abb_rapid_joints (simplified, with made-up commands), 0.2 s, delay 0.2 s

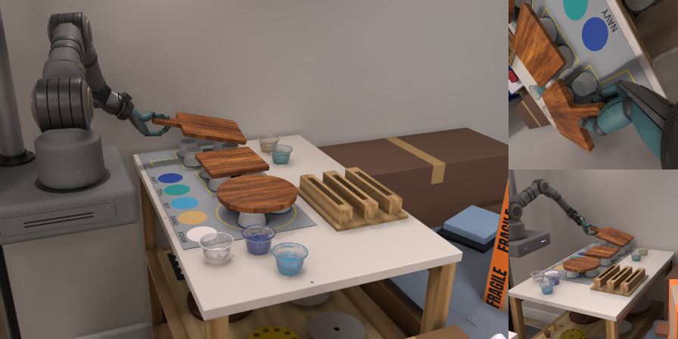R joints -81 59 -5 79 -66 56 -66, 350 454 129, 99 10 1, 2 -18 -98, 12, tips 14 25 104, 19 52 104, 5 47 106. Torso joints 590. Base. Camera 53 -1080 616, 33 86 -38, 94 -35 0
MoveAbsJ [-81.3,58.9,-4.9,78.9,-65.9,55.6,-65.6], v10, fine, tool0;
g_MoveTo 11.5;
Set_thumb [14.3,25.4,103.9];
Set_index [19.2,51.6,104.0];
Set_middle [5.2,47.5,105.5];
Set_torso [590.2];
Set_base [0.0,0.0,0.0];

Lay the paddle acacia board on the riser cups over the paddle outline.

MoveAbsJ [-82.4,67.9,-5.6,74.7,-68.2,54.0,-61.7], v200, fine, tool0;
g_MoveTo 0.1;
Set_thumb [12.4,51.5,91.9];
Set_index [19.0,47.9,103.0];
Set_middle [3.3,25.6,91.6];
Set_base [0.0,-0.1,0.0];
